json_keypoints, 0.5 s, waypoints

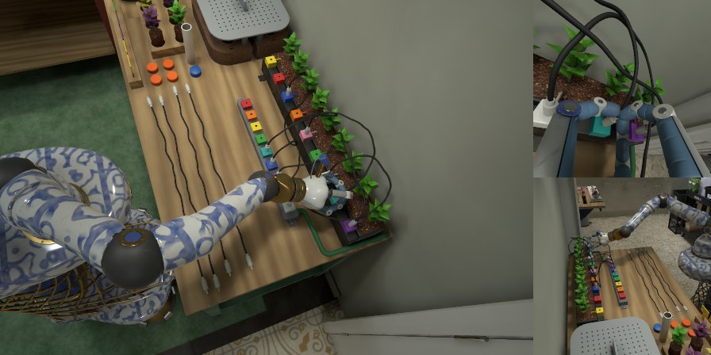R 765 -202 129, 90 -24 -37, -21 -97 12, 0, tips 0 -12 132, 1 2 132, -8 6 131. Base. Camera 379 -404 929, 23 36 -90, 93 -35 9
{"arm": {"points": [657.0, -173.0, 173.4, 766.8, -192.1, 127.8, 762.6, -211.6, 130.2], "thumb": [0.0, -11.9, 131.7], "index": [1.1, 1.9, 131.9], "middle": [-8.1, 5.6, 131.3]}, "base": [0.0, 0.0, 0.000]}

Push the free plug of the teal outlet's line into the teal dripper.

{"arm": {"points": [656.8, -172.0, 164.7, 768.2, -183.1, 117.9, 760.5, -218.7, 122.2], "thumb": [0.0, 6.7, 116.8], "index": [-23.8, -13.1, 103.0], "middle": [13.8, -8.1, 108.2]}, "base": [0.0, 0.1, 0.000]}
